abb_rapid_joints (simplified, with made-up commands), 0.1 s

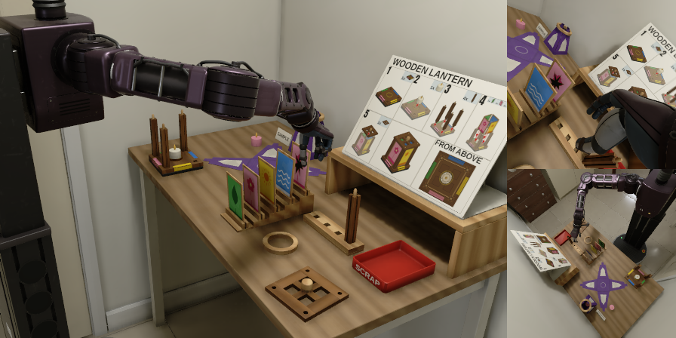R joints 91 72 -107 100 -112 40 -148, 521 -329 1007, 0 1 -100, 99 12 0, 41, tips 12 12 105, 20 66 105, 5 66 105, -8 34 55, -18 33 50. Torso joints 758. Base. Camera -300 -1135 1512, 56 71 -42, 79 -62 1
MoveAbsJ [90.6,71.7,-107.3,99.6,-111.8,40.0,-147.6], v10, fine, tool0;
g_MoveTo 41.3;
Set_thumb [12.2,12.5,104.9];
Set_index [19.8,66.4,105.4];
Set_middle [5.1,66.3,105.2];
Set_ring [-8.4,33.8,55.4];
Set_little [-17.5,32.9,49.6];
Set_torso [757.8];
Set_base [0.0,0.0,0.0];

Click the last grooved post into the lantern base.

MoveAbsJ [90.3,71.8,-108.6,90.2,-107.1,37.5,-151.7], v400, fine, tool0;
g_MoveTo 41.5;
Set_thumb [12.3,12.3,104.9];
Set_index [19.7,66.4,105.4];
Set_middle [4.8,66.5,105.1];
Set_little [-17.2,33.0,49.7];
Set_torso [761.0];
Set_base [0.1,0.2,0.0];
